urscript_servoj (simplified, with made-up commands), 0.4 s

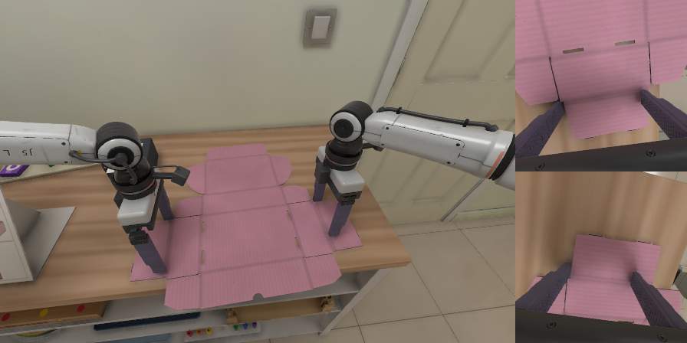R joints 83 25 -95 79 88 -85 -50, 506 -129 17, -7 -2 -100, -96 -25 8, 100. L joints 102 53 -120 112 -87 70 -19, 394 251 18, -8 -2 -100, -96 -25 8, 128. Torso joints 391. Base. Head 6 45. Camera 151 8 503, 71 7 -70, 10 -99 0
right: servoj([1.4535, 0.4396, -1.6502, 1.3813, 1.5398, -1.4812, -0.8813])
right: rq_move(56)
left: servoj([1.7780, 0.9277, -2.0948, 1.9600, -1.5123, 1.2239, -0.3376])
left: rq_move(0)
set_torso([0.391])
set_base([0.000, 0.000, 0.0000])
set_head([0.1004, 0.7815])

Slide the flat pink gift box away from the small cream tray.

right: servoj([1.4482, 0.5364, -1.6384, 1.3834, 1.5353, -1.4881, -0.9751])
left: servoj([1.7409, 0.7771, -2.0465, 1.9140, -1.4879, 1.2150, -0.2435])
set_base([0.000, 0.000, -0.0001])
